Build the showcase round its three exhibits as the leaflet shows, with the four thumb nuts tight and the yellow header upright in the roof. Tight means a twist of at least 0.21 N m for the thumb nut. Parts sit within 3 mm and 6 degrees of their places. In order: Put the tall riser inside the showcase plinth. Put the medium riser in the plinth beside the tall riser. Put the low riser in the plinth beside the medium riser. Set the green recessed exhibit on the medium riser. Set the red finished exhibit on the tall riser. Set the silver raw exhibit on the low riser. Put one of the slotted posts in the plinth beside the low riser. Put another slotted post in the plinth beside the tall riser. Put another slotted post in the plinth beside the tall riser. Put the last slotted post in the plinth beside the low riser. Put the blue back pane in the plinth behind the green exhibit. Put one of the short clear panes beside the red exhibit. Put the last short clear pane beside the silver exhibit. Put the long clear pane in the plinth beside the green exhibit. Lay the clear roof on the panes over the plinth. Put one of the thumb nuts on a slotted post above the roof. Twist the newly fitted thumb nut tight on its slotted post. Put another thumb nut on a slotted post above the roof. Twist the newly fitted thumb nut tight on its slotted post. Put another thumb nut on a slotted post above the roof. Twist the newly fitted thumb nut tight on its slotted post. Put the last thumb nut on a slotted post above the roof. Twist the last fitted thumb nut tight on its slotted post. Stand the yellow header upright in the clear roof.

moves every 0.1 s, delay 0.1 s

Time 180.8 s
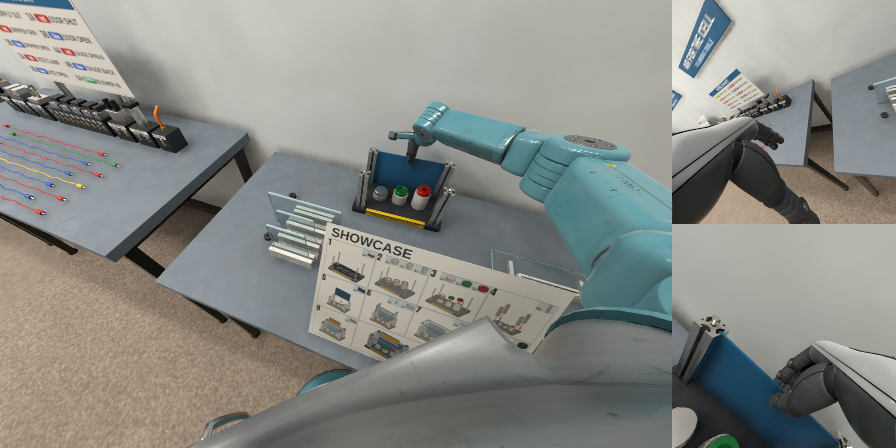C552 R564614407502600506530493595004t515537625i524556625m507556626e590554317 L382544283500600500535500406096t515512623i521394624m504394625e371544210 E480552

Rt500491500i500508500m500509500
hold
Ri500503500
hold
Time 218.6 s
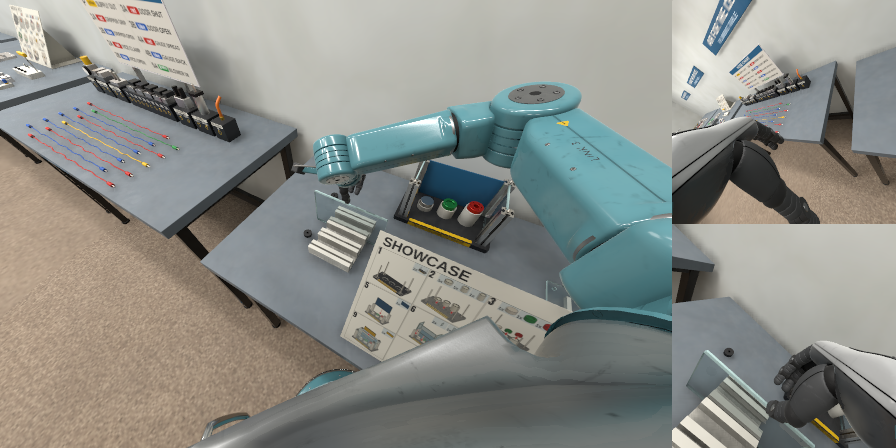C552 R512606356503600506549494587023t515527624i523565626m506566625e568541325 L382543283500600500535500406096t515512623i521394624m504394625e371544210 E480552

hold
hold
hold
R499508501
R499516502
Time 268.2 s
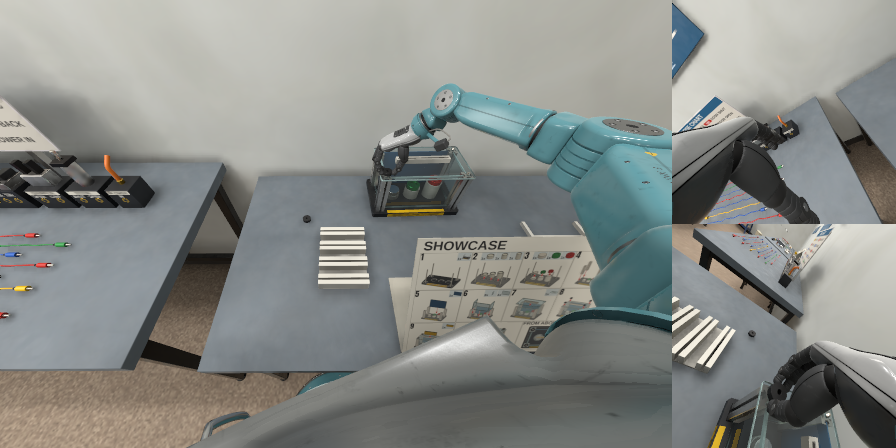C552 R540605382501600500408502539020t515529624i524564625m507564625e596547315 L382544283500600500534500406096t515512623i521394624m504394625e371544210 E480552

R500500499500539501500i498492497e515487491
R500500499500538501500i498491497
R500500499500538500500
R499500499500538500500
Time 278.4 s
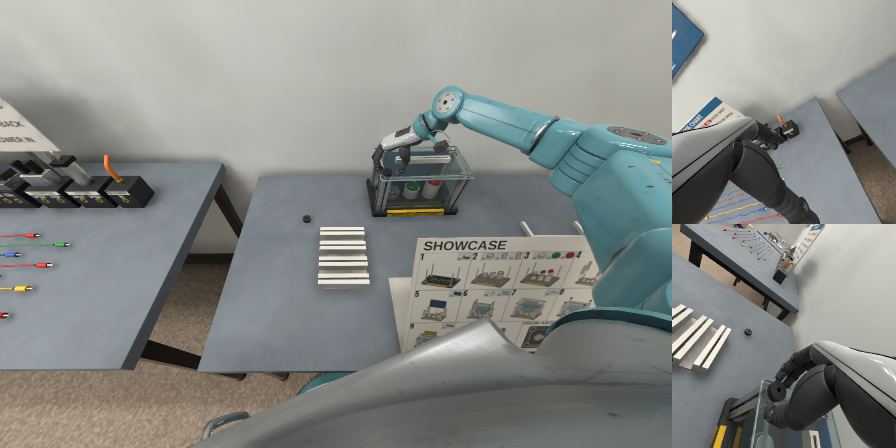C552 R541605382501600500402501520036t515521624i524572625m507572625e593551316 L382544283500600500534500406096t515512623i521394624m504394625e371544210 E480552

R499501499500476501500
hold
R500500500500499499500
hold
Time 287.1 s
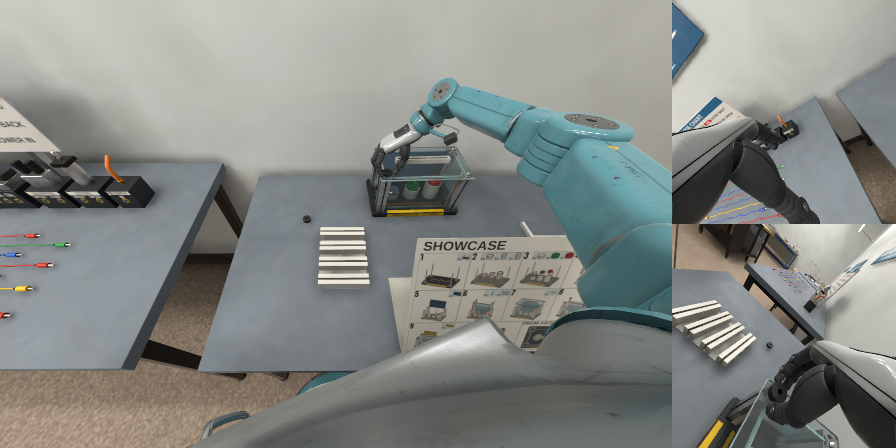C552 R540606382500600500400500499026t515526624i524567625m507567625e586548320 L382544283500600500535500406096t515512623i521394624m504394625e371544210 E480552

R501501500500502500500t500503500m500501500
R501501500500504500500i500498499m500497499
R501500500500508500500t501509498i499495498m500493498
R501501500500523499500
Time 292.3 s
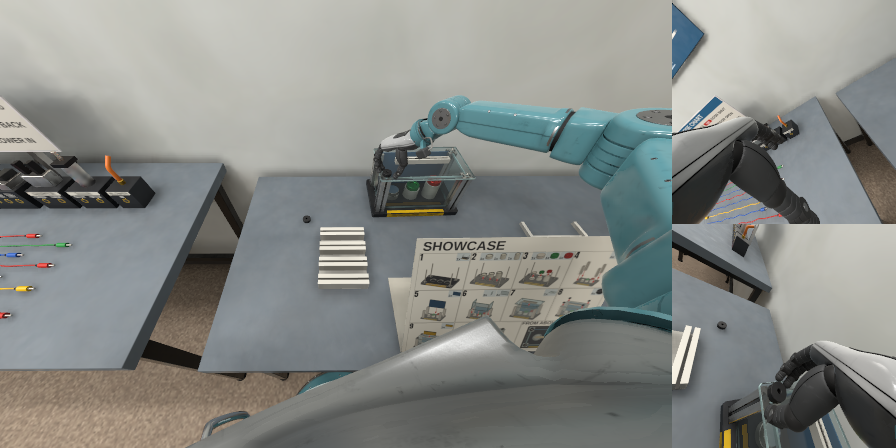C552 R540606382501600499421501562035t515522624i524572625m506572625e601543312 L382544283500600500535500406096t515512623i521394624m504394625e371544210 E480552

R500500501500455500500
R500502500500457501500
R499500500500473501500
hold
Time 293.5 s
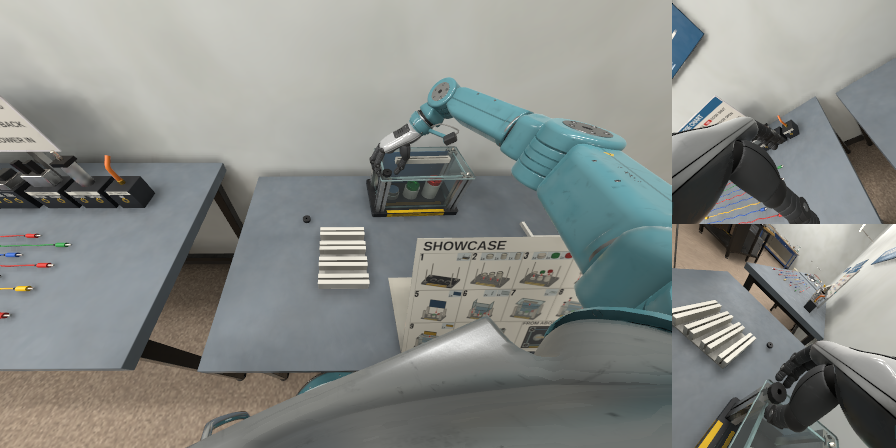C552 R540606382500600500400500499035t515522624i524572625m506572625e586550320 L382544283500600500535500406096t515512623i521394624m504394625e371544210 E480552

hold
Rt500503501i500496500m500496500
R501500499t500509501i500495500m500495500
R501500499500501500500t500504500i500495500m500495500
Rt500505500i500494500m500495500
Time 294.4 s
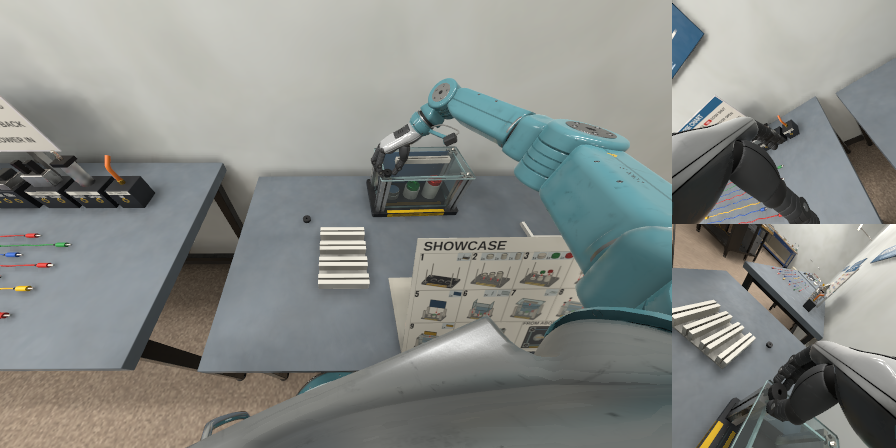C552 R540606382500600500400500502022t515530624i524566625m506567625e588550319 L382544283500600500535500406096t515512623i521394624m504394625e371544210 E480552

R501500500500524499500
R500500500500539499500t501511497i499493499m499493498
R500500500501545500500t502512496i498492498m499492497
R500500500501543501500t502514496i498491498
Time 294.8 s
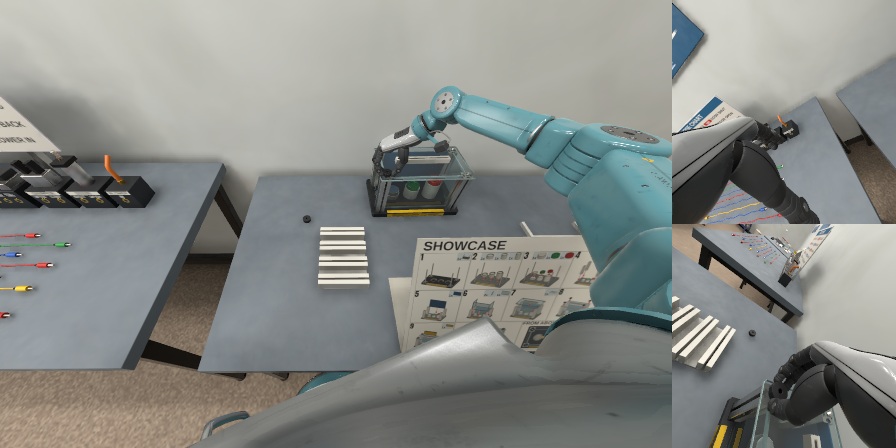C552 R540606382501600499408502540020t515531624i524566625m506566625e596549315 L382544283500600500534500406096t515512623i521394624m504394625e371544210 E480552

R500500500501540501500t502516495i498490497m500491497
R500500500500539501500m500492497
R500500500500540501500
R500500500500542500500
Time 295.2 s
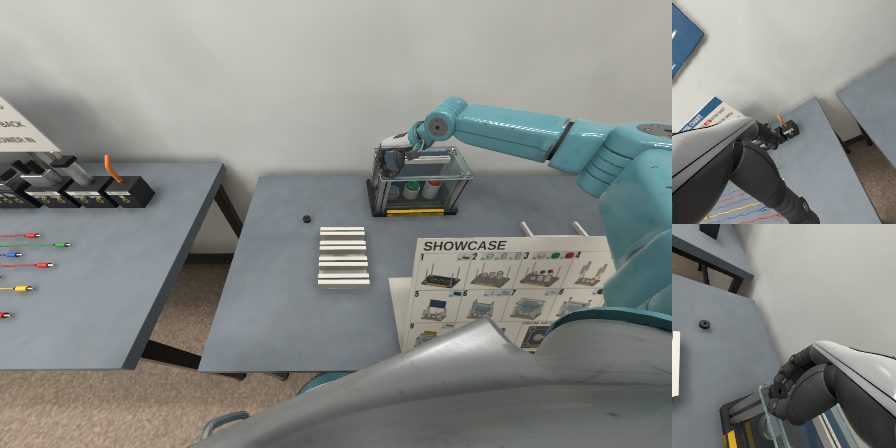C552 R540606381500600499445501584020t515531624i524565625m506565625e604546311 L382544283500600500535500406096t515512623i521394624m504394625e371544210 E480552

R500500500500548500500
R500500501500554500500e476505515
R500499501501557500500
R500499501501557499500
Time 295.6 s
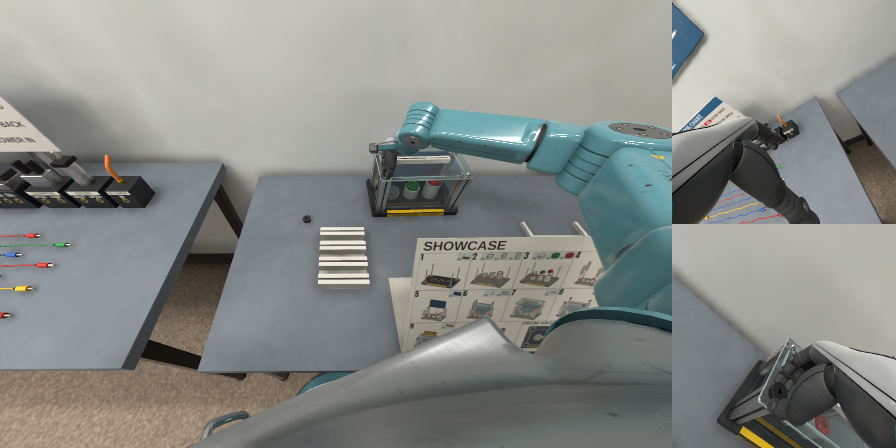C552 R540606381500600499523501597020t515530624i524565625m506565625e595548316 L382544283500600500535500406096t515512623i521394624m504394625e371544210 E480552

R500499501500557500500e453505520
R501499501500557500500
R501499501500557499500
R501499501500556499500
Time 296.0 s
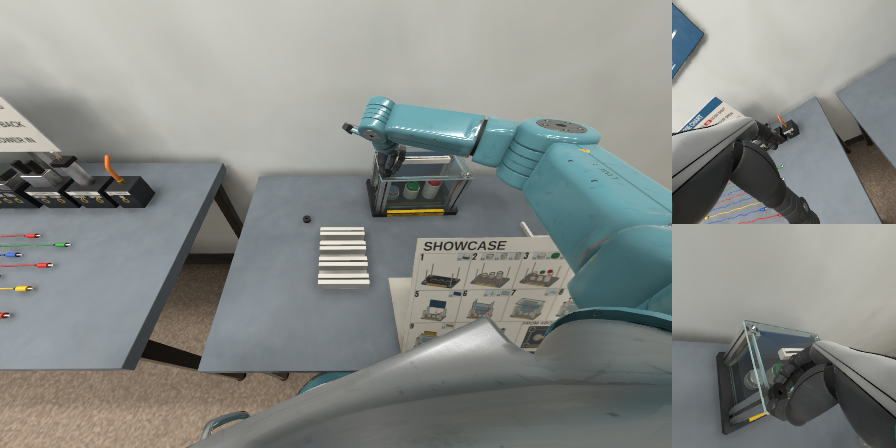C552 R540606382499600500587501550020t514530624i524564625m506565625e574551323 L382544283500600500535500406096t515512623i521394624m504394625e371544210 E480552

R501499500500549499500t502518495i499493498m500494498
R501499500500542499500
R501499500500536500500
R501499500500522500500
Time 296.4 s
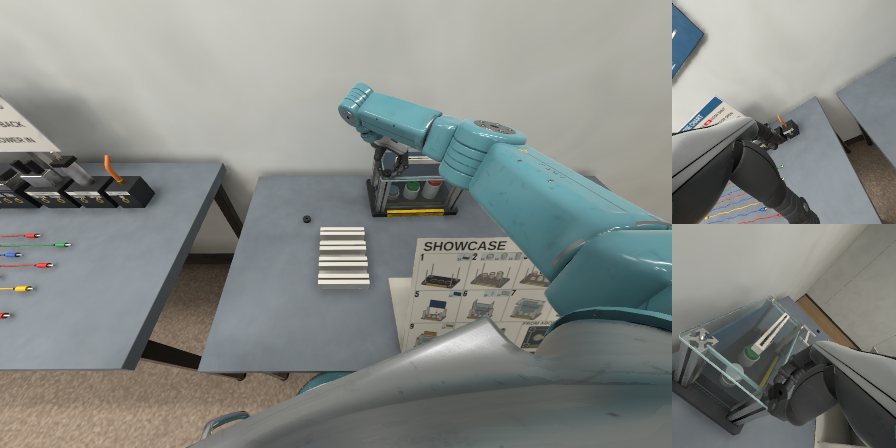C552 R540606382500600500600500494020t514530624i524564625m506565625e558552324 L382544283500600500535500406096t515512623i521394624m504394625e371544210 E480552

R501499500500508499500
hold
hold
hold
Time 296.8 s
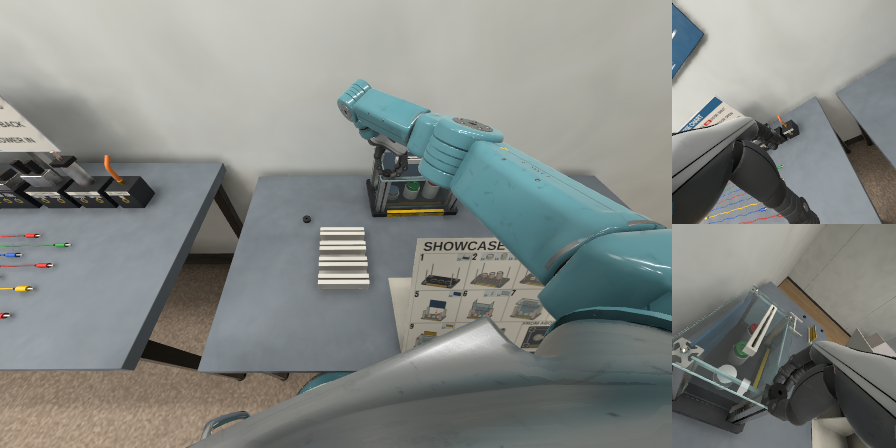C552 R539606382500600500598500480020t514530624i524564625m506565625e549551324 L382544283500600500535500406096t515512623i521394624m504394625e371544210 E480552

R501500499500498500500t502509498i499496499m500496499
R501500500500495500500t500499500i500499500m500499500
R501500500500482500500i500501500m500501500e528500502
R501500500500469500500t500499500i500502500m500502500
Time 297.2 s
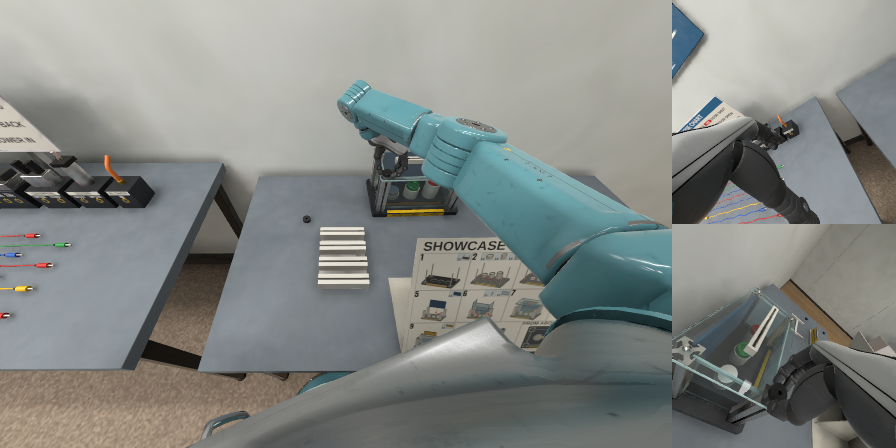C552 R540606382500600500599500486022t514528624i524565625m506566626e550551324 L382544283500600500535500406096t515512623i521394624m504394625e371544210 E480552

R501500499500460500500t500499500i500502500m500502500
R501501499500452500500t499498500i500503500m500503500
R501501499499445500500t500493500i500505500m500505500
R501500499499442501500e556492488
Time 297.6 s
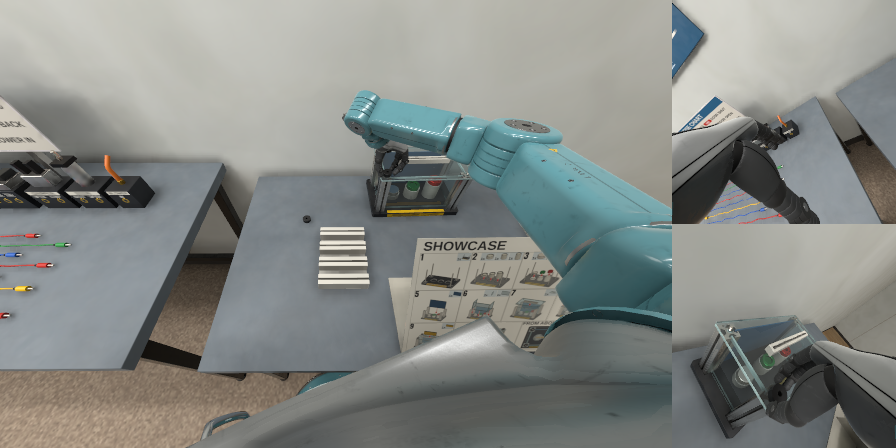C552 R540606382501600501589499545027t514526625i524568625m506569626e570551324 L382544283500600500534500406096t515512623i521394624m504394625e371544210 E480552

R501500499499442501500i499503500
R500500498499442501500t501499500
R500501498500441500500
R501500499500441501500i500501500e539490479
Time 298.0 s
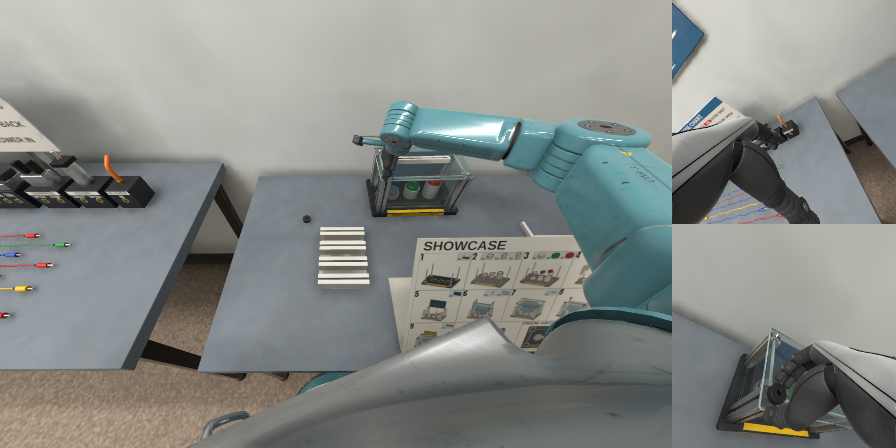C552 R540606382501600499527500596036t515520625i524572625m506572626e591549317 L382544283500600500534500406096t515512623i521394624m504394625e371544210 E480552

R501500500500443501500
R501499501500450501500e517491489
R500500500500457501500
R500499501500461501500
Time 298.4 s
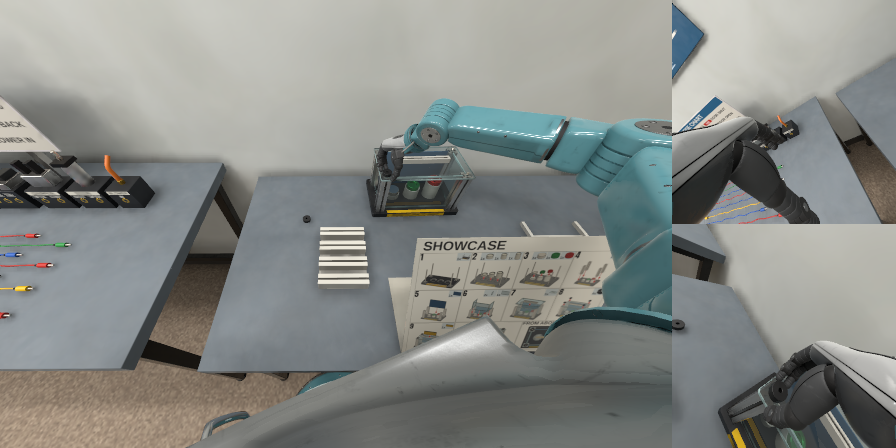C552 R540607381501600499453501588036t515521625i524572625m506572626e603546311 L382544283500600500534500406096t515512623i521394624m504394625e371544210 E480552

R501500501500462501500
R500499502500461501500
R500499501500460500500
R500500501500455500500e469516516
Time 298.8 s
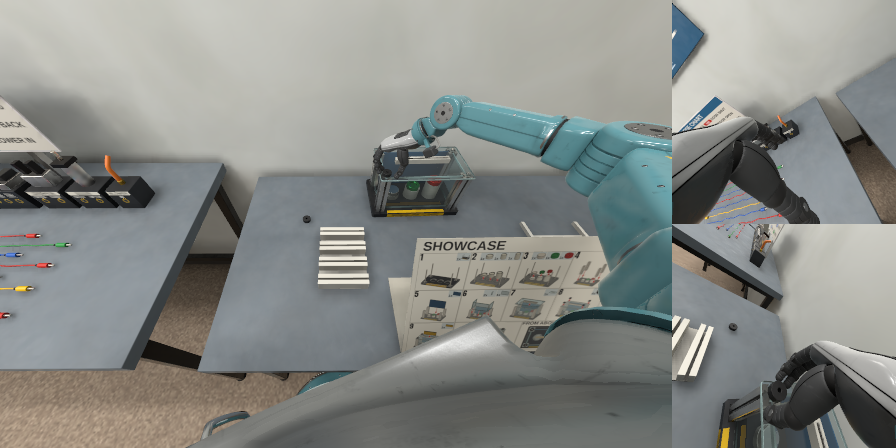C552 R541607382501600499413501550036t515521625i524572625m506572626e601547312 L382544283500600500535500406096t515512623i521394624m504394625e371544210 E480552

R500501500500452501500
R499501499500466501500
hold
hold
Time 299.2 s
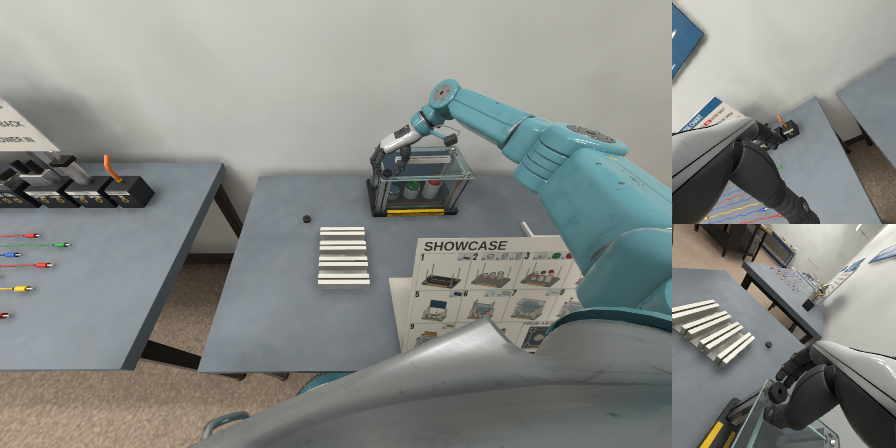C552 R541606382499600500400499499036t515521625i524572625m506572626e587551318 L382544283500600500535500406096t515512623i521394624m504394625e371544210 E480552

hold
hold
R499500501500500500500
Re500493501
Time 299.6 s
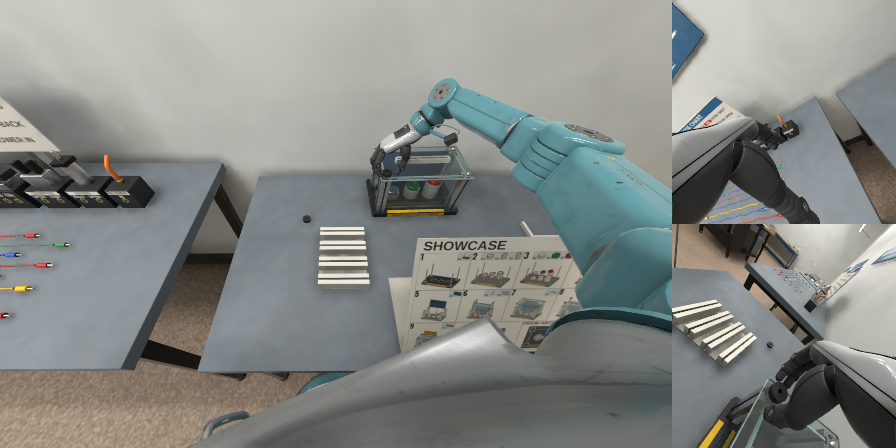C552 R541606382500600500400500499036t515521625i524572625m506572626e586551319 L382544283500600500534500406096t515512623i521394624m504394625e371544210 E480552

R500500500e501488502
Re501487502
Re500489502
Re499489502
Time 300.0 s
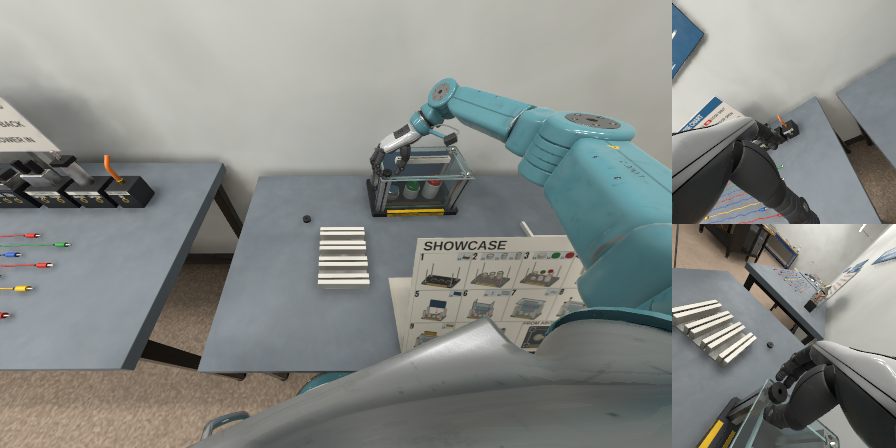C552 R540606382500600500400500499036t515521625i524572625m506572626e586547320 L382544283500600500535500406096t515512623i521394624m504394625e371544210 E480552

Re499489502
hold
hold
hold
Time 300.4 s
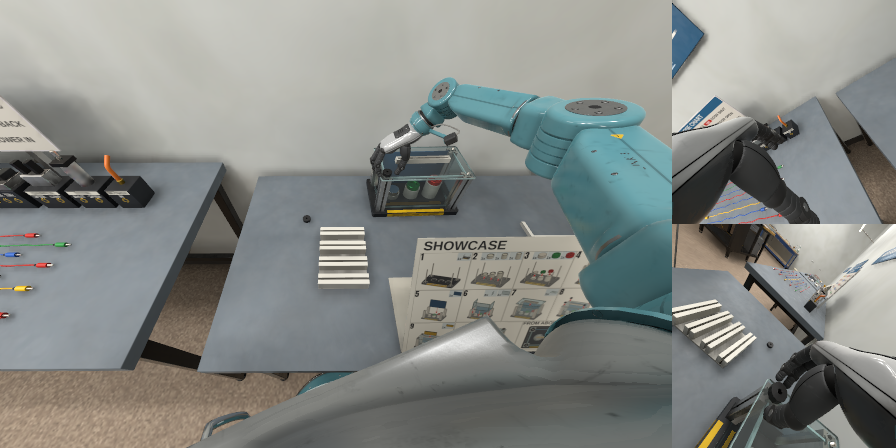C552 R540606382500600500400500499036t515521625i524572625m506572626e586543320 L382544283500600500535500406096t515512623i521394624m504394625e371544210 E480552

Rt500502500i500499500m500499500
Rt500506500i500494500m500494500
Rt500506500i500492500
Rt500506500i500495500m500494500
R500500499500501500500t500505500i500495500m500494500
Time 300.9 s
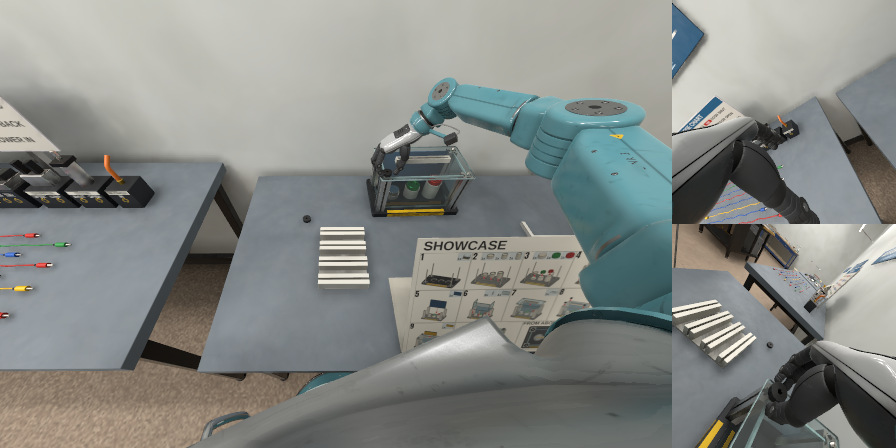C552 R540606382500600500400500499026t515526625i524567626m506567626e586543320 L382544283500600500535500406096t515512623i521394624m504394625e371544210 E480552

Rt500502499i500498499m500498499
R500500500500502500500t501508498i499496499m500496498
R500501500500504500500t502515496i499493498m500493497
R501500500500508500500t502517495i499491498m500492497
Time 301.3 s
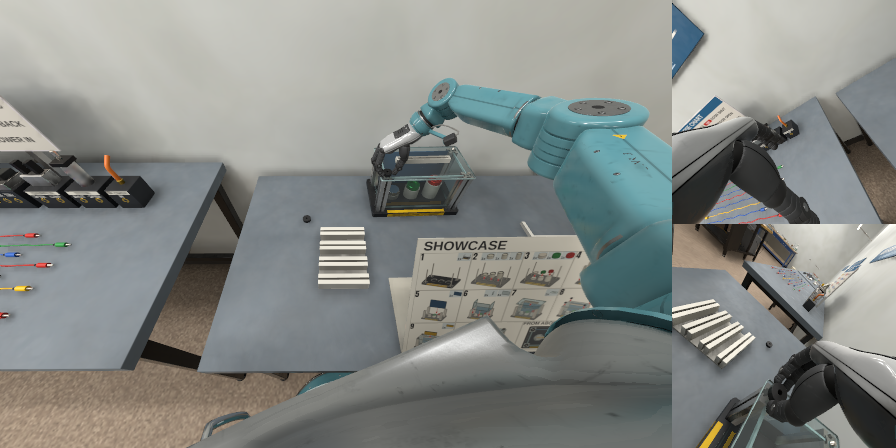C552 R540606382500600500400500501022t515528624i524565625m506565625e587543320 L382544283500600500534500406096t515512623i521394624m504394625e371544210 E480552

R501500500500523499500t501511497i499495499m500495498e522489491
R501500500500538499500t501511497i499493498m500493498
R501500499501541500500t502513496i499492498m500493497
R500500499501535501500t502515496i499491498m500491497e517479490
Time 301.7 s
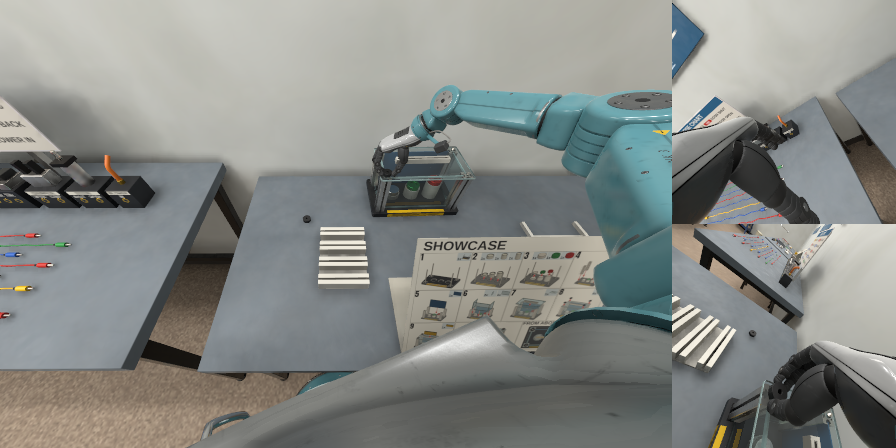C552 R540606382501600500408501538020t515530624i524565625m506565625e595540317 L382544283500600500534500406096t515512623i521394624m504394625e371544210 E480552

R500500500500531501500t502516495i498490497
R500500500500530500500
R500500499500529500500t503516495e499483499
R500500499500529501500e501496499
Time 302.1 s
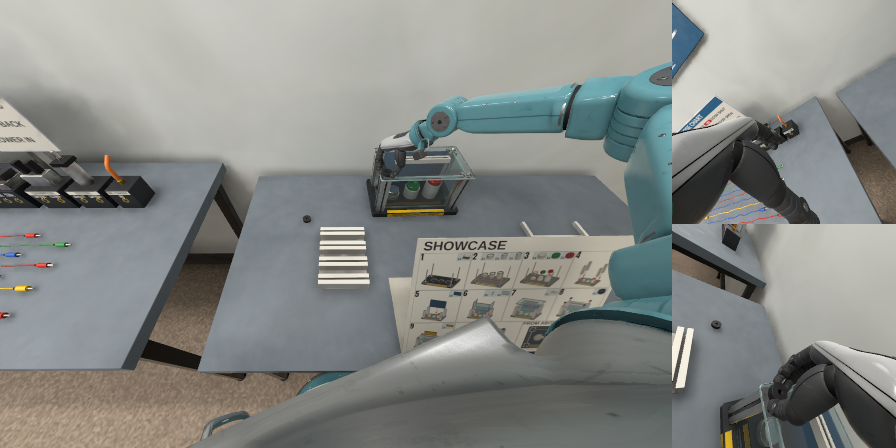C552 R540606382501600500434501575020t514530624i524564625m507565625e599531314 L382544283500600500535500406096t515512623i521394624m504394625e371544210 E480552

R500500499500529501500e502505499
R500500500500530500500
R500500500500538500500
R500500500500548500500
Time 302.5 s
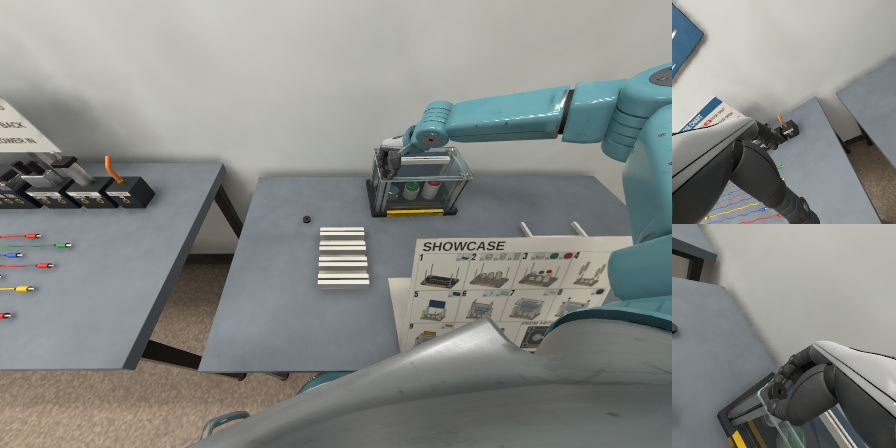C552 R540607382500600500471500596020t515530624i524565625m507565625e599531314 L382545283500600500535500406096t515512623i521394624m504394625e371544210 E480552

R500500500500554500500
R500499500500557500500
R499499501500557500500e454502519
R499500501500557499500
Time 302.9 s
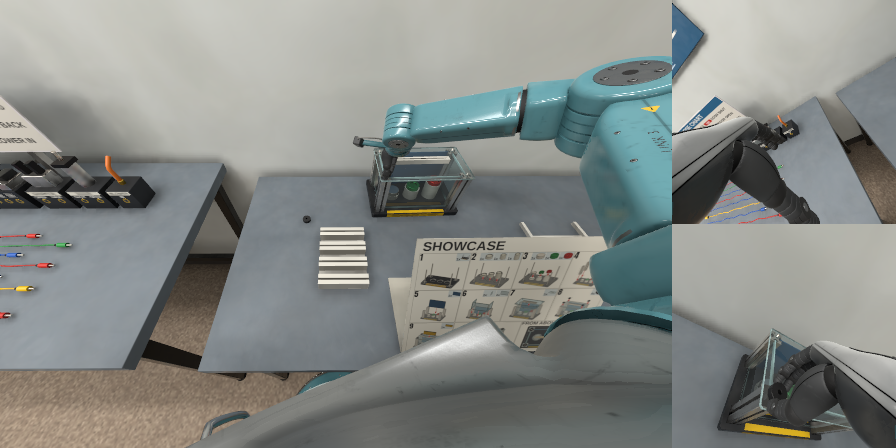C552 R540607382499600500546500589020t515530624i524564625m507565625e588533320 L382544283500600500535500406096t515512623i521394624m504394625e371544210 E480552

R500499501499557499500
R500499500499557500500
R500499500500552500500
R500499500500544500500
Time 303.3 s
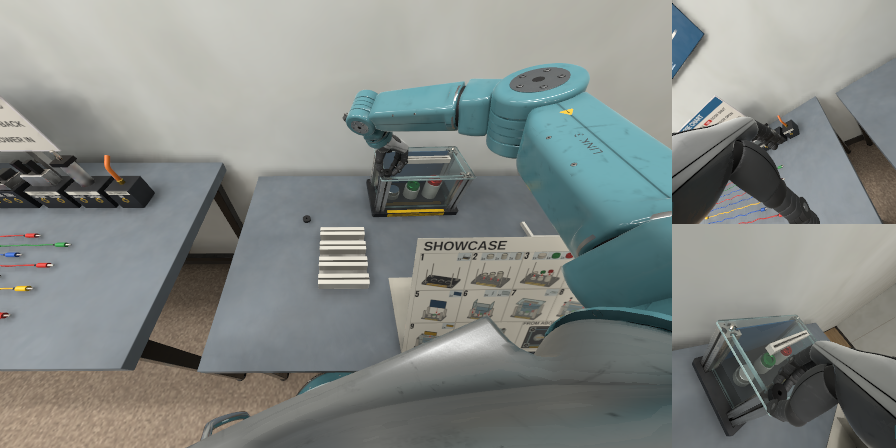C552 R540606382500600500596500528020t515529624i524564625m507564625e568536325 L382544283500600500535500406096t515512623i521394624m504394625e371544210 E480552

R500499500500539500500
R500500500500527500500
R500500500500512499500
R500499500t504516495i499493498m499493497
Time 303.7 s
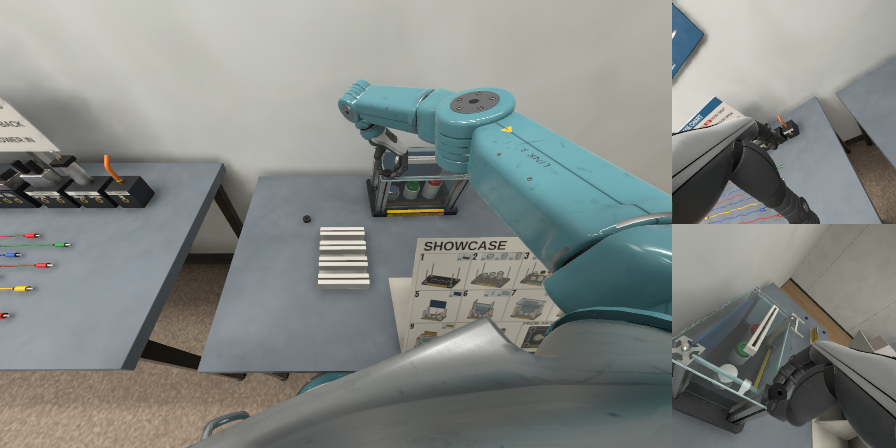C552 R540606382500600500598500480020t515529624i524564625m507564625e549543325 L382544283500600500535500406096t515512623i521394624m504394625e371544210 E480552

Rt504512497i499495499m499495498
hold
hold
hold
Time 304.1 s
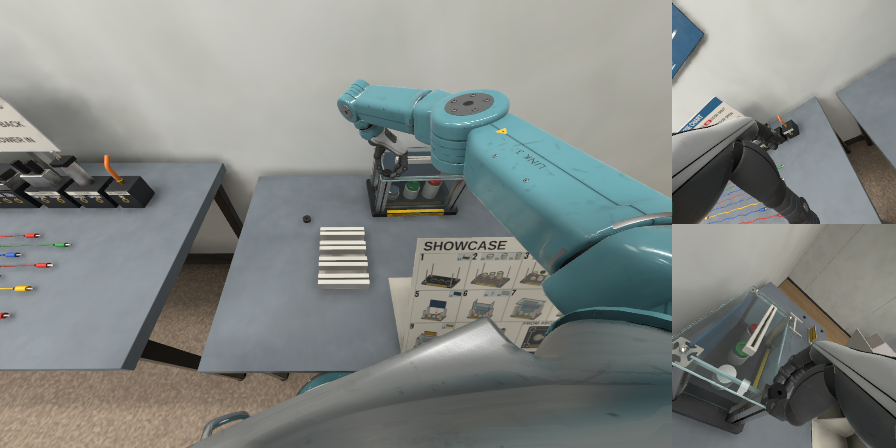C552 R540606382500600500598500481020t516529624i524565626m506564625e549543325 L382544283500600500535500406096t515512623i521394624m504394625e371544210 E480552

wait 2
R500499500500499500500t501508498i499496499m500497499
R501499500500496500500t500502500i500499500m500499500
R501499500500483500500t500499500i500501500m500501500e524487502
R500499500500469500500t500499500i500502500m500502500
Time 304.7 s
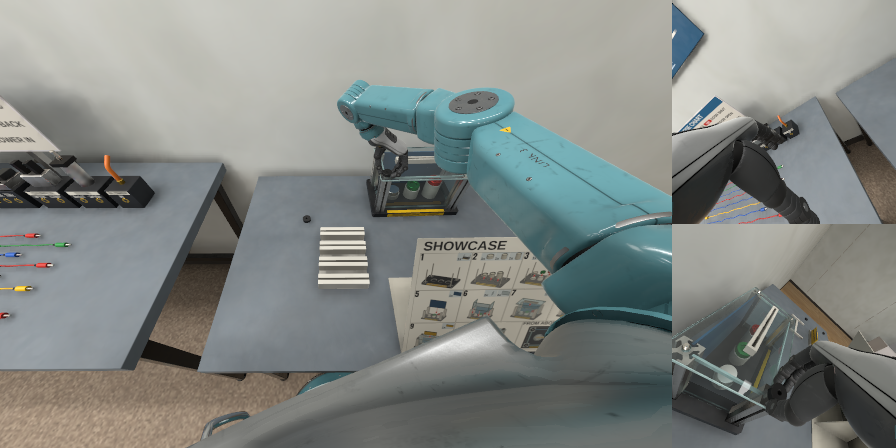C552 R540606382501600500599499486022t516528625i524565626m506565626e550543325 L382544283500600500535500406096t515512623i521394624m504394625e371544210 E480552

R500500500500460501500t500498500i500502500m500502500
R500500499500452501500t500498500i500503500m500503500
R501500499500446500500t500494500i500506500m500506500e551482493
R501500499499443500500t499495500
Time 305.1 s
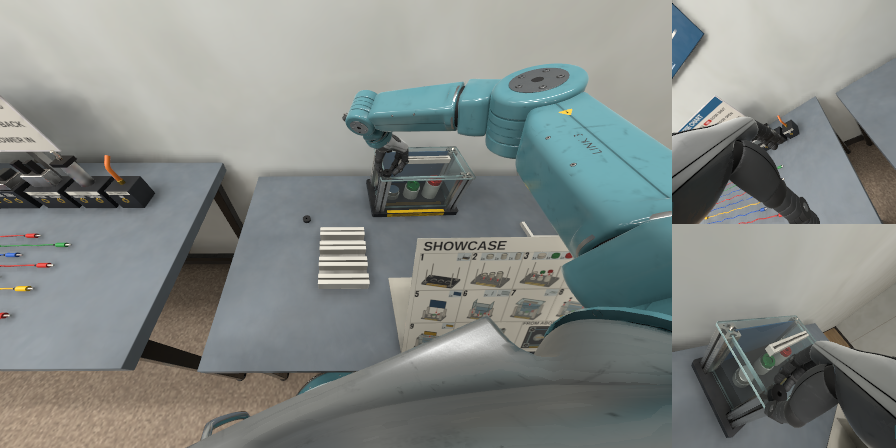C552 R540606382500600501589499546027t516525625i524568626m506568626e568536325 L382544283500600500534500406096t515512623i521394624m504394625e371544210 E480552

R500500499499443500500
R500500499500443501500m501501500e549495482
R500501499500443501500
R500500499499445501500
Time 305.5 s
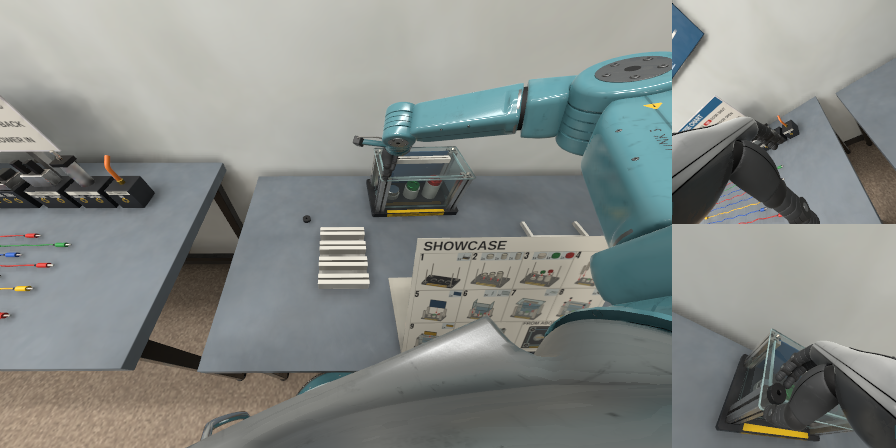C552 R540606381501600500526500597036t515521625i524572626m506572626e588532320 L382544283500600500534500406096t515512623i521394624m504394625e371544210 E480552

R501500500499448500500e526497485
R501500501500456501500e514493491
R501499502500464501500
R501499502500468501500
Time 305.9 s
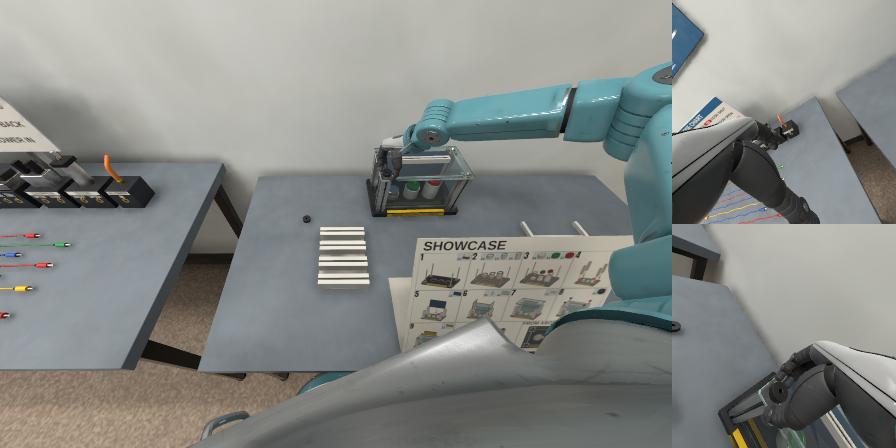C552 R540606381501600500457501590036t515521625i524573626m507572626e599531314 L382544283500600500535500406096t515512623i521394624m504394625e371544210 E480552

R501499502500469501500e504517499
R501500501500468500500e503526499
R501501500500467500500e497528503
R500500501500466500500e490526505
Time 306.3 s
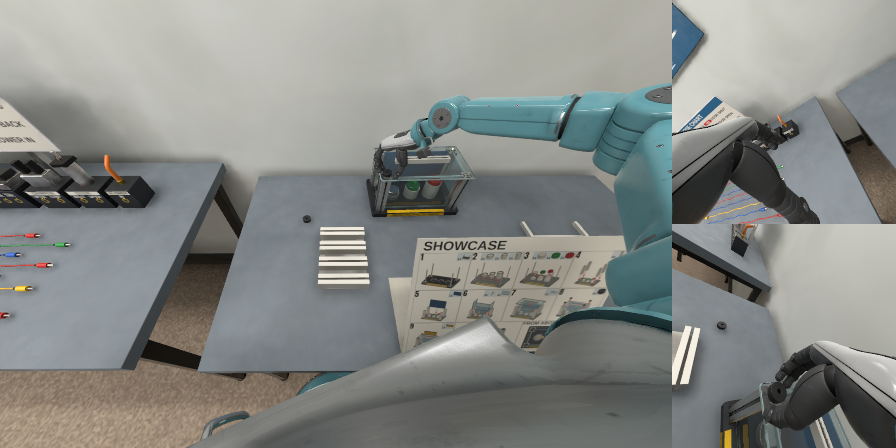C552 R540606382501600499422501563036t515521625i524573626m507572626e601536313 L382544283500600500534500406096t515512623i521394624m504394625e371544210 E480552

R500500501500461500500e479528510
R500501501500454500500
R499501499500460501500
R498499499501479501500
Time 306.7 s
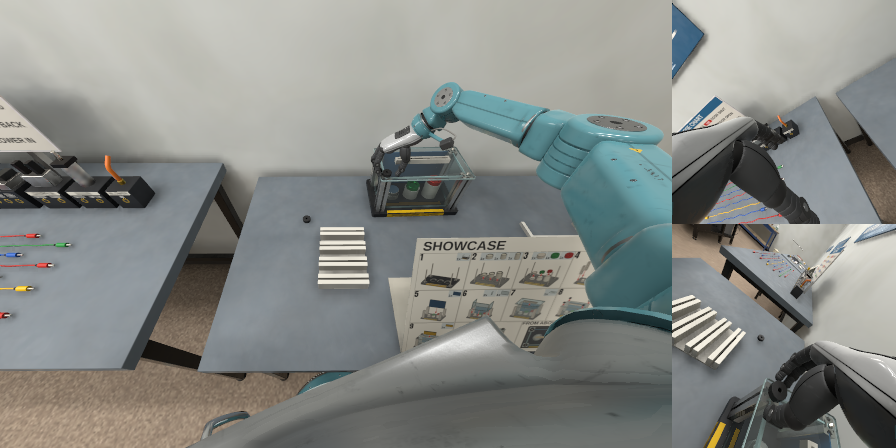C552 R540607382499600499400499504036t515521625i524573626m507572626e588548319 L382544283500600500535500406096t515512623i521394624m504394625e371544210 E480552

R500499500501494499500
hold
hold
R499500501500500500500
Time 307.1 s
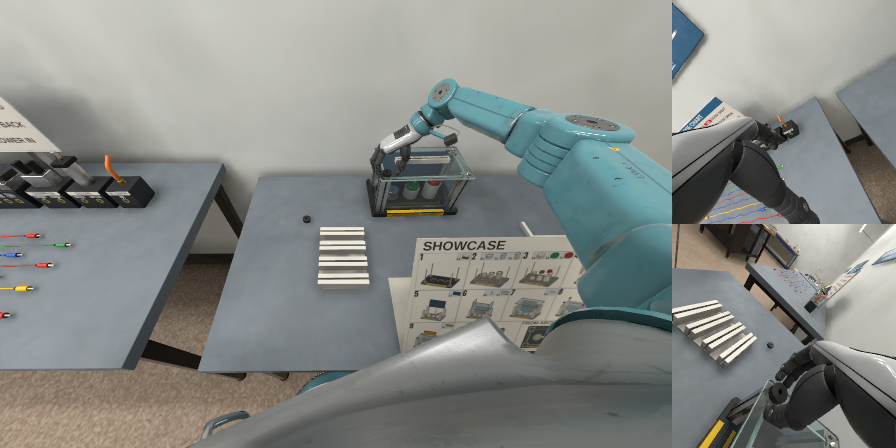C552 R540606382500600500400500499036t515521625i524573626m507572626e587548320 L382544283500600500535500406096t515512623i521394624m504394625e371544210 E480552

hold
Rt500506500i500494500m500494500
R499501501
R499501501500501500500t500506500i500493500m500494500
